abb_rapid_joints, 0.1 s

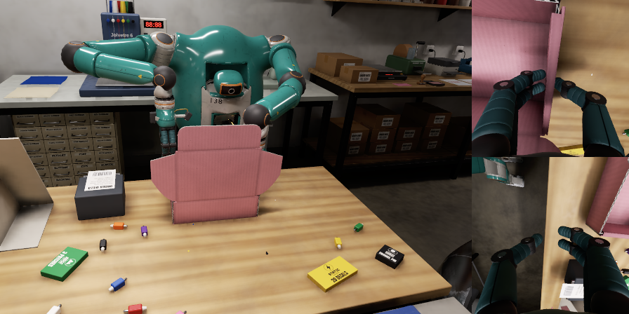R joints 69 76 -63 124 85 -84 56, 375 -255 103, 3 0 -100, 99 14 3, 24, tips 0 -21 146, 12 20 147, -12 20 146. L joints 86 10 -65 41 73 -85 -43, 562 -22 39, 2 1 -100, 0 100 1, 10, tips 0 11 142, 12 -15 145, -12 -16 145. Torso joints 484. Base. Camera 1390 -321 564, -87 26 -43, 26 96 5
T_ROB_R: MoveAbsJ [68.9,75.7,-63.4,123.8,85.0,-83.7,55.7], vmax, fine, tool0;
T_ROB_R: g_MoveTo 23.6;
T_ROB_R: Set_thumb [0.0,-20.9,145.7];
T_ROB_R: Set_index [11.5,19.9,146.6];
T_ROB_R: Set_middle [-11.5,19.8,146.5];
T_ROB_L: MoveAbsJ [85.9,9.6,-65.0,41.4,73.1,-85.3,-42.7], vmax, fine, tool0;
T_ROB_L: g_MoveTo 9.5;
T_ROB_L: Set_thumb [0.0,11.2,141.6];
T_ROB_L: Set_index [11.5,-15.0,145.2];
T_ROB_L: Set_middle [-11.5,-15.9,144.8];
Set_torso [484.5];
Set_base [0.0,0.0,0.0];

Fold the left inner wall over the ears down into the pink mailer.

T_ROB_R: g_MoveTo 24.0;
T_ROB_R: Set_thumb [0.0,-20.5,145.6];
T_ROB_R: Set_index [11.5,19.6,146.7];
T_ROB_R: Set_middle [-11.5,19.5,146.7];
T_ROB_L: MoveAbsJ [87.8,11.3,-63.5,44.4,73.8,-88.5,-41.3], vmax, fine, tool0;
T_ROB_L: g_MoveTo 8.5;
T_ROB_L: Set_thumb [0.0,10.6,142.1];
T_ROB_L: Set_index [11.5,-14.7,145.1];
T_ROB_L: Set_middle [-11.5,-15.4,145.3];
